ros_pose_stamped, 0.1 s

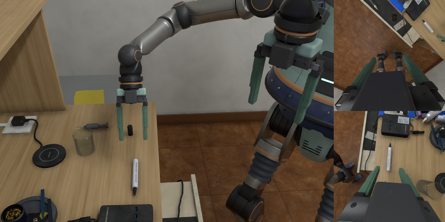R 449 -386 102, 35 35 -87, 70 -71 -1, 57. L 410 -23 361, 0 0 -100, 0 -100 0, 80. Camera 892 135 697, -60 -53 -60, -66 75 0
right_pose: {position: {x: 0.4492, y: -0.3862, z: 0.1021}, orientation: {x: -0.895, y: -0.365, z: -0.236, w: 0.099}}
right_gripper: {position: 0.0568}
left_pose: {position: {x: 0.4101, y: -0.0227, z: 0.3611}, orientation: {x: 1.000, y: 0.000, z: 0.000, w: 0.000}}
left_gripper: {position: 0.0800}

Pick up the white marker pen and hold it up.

right_pose: {position: {x: 0.4484, y: -0.3868, z: 0.0787}, orientation: {x: -0.895, y: -0.365, z: -0.237, w: 0.098}}
right_gripper: {position: 0.0420}
left_pose: {position: {x: 0.4101, y: -0.0226, z: 0.3611}, orientation: {x: 1.000, y: 0.000, z: 0.000, w: 0.000}}
